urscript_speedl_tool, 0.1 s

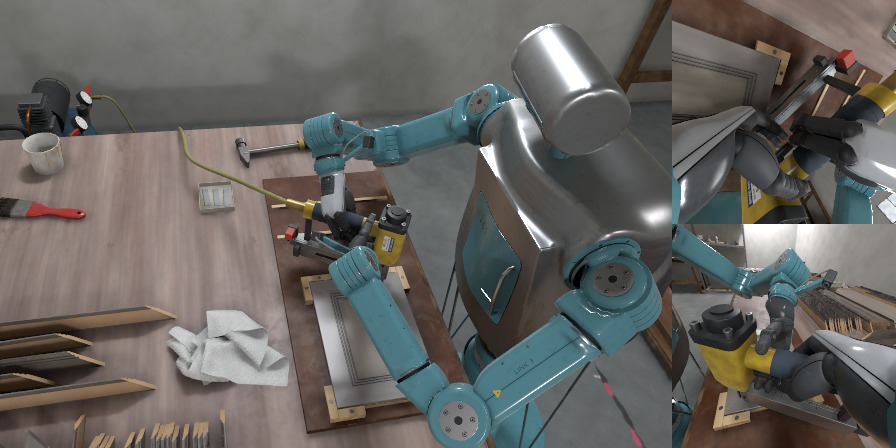R 106 832 821, 54 82 -19, -36 2 -93, 0, tips 12 45 122, 18 52 122, 5 52 122. L 129 822 810, 31 0 95, 3 -100 -1, 66, tips 15 -4 124, 21 -86 125, 4 -86 125. Base. Camera 1784, 5 70 71, 100 -8 0

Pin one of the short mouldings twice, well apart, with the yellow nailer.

speedl(in_tool([0.000, 0.000, 0.000, 0.00, 0.00, 0.00]), a=5) # right
rq_move(255) # right
set_thumb([0.000, 0.000, 0.000]) # right
set_index([0.000, 0.000, 0.000]) # right
set_middle([0.000, 0.000, 0.000]) # right
speedl(in_tool([0.000, 0.000, 0.000, 0.00, 0.00, 0.00]), a=5) # left
rq_move(120) # left
set_thumb([0.001, -0.026, -0.001]) # left
set_index([0.000, 0.000, 0.000]) # left
set_middle([0.000, 0.000, 0.000]) # left
set_base([0.000, 0.000, 0.00])
